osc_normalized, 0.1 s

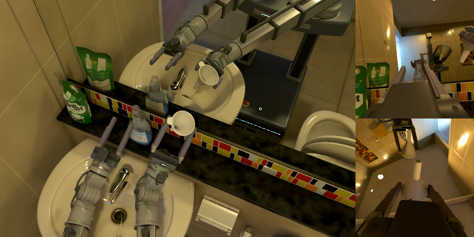R 849 123 1219, 81 -11 58, -19 88 44, 72. L 812 314 1149, 96 0 28, 0 -100 0, 50. Camera 357 -97 2114, 48 23 -85, 42 -91 0

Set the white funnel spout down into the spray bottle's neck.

[0.003, 0.136, 0.035, -0.130, -0.029, -0.081, -0.71, -0.069, 0.108, -0.002, 0.000, 0.000, 0.000, -0.26]
